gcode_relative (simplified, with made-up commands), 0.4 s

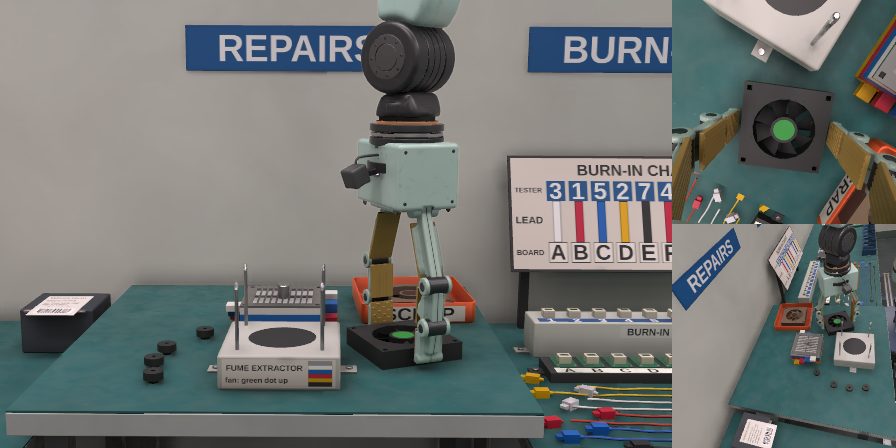R 539 -410 25, 0 0 -100, 39 -92 0, 120. Base. Camera 613 602 334, 1 -99 -17, -100 -1 0

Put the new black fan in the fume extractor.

G91 G1 X0.0 Y0.0 Z0.0 A0.0 B0.0 C0.0 S103.0
